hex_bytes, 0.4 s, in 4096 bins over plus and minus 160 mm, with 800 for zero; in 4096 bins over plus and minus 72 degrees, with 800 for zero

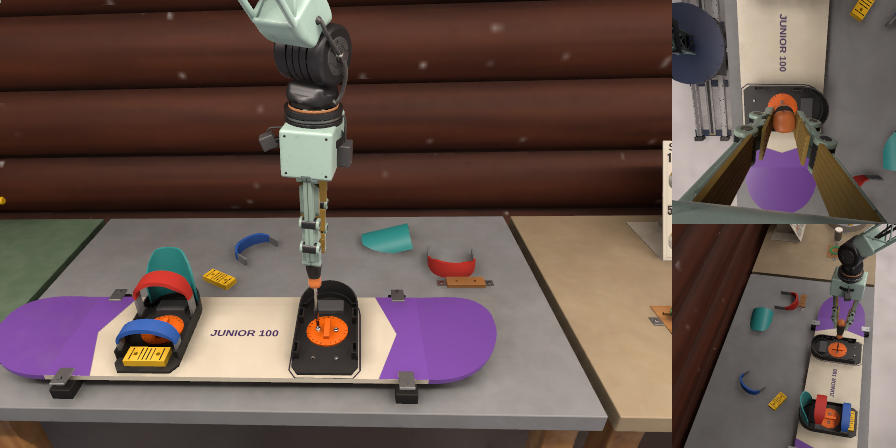R -54 470 714, -5 100 2, 17 -1 99, 32. Camera 717, -2 51 86, 100 3 0

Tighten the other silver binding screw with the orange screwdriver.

8047EC84D7ED7FB966E75
